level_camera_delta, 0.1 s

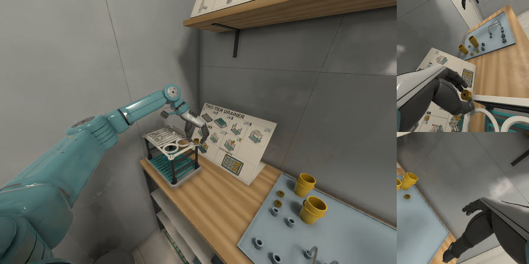R 540 276 44, 27 94 21, 51 -33 80, 96, tips 15 -12 123, 24 105 124, 6 106 125. L -10 321 501, 0 100 1, -99 0 10, 36, tips 15 -21 124, 24 -72 125, 7 -73 126. Base. Head 34 29. Camera 508, 0 49 87, 100 0 0

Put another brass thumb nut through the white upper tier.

Rt500500500i499500500m500500500 L503492498500500500501t500501500i500500500m500500500 B500500500
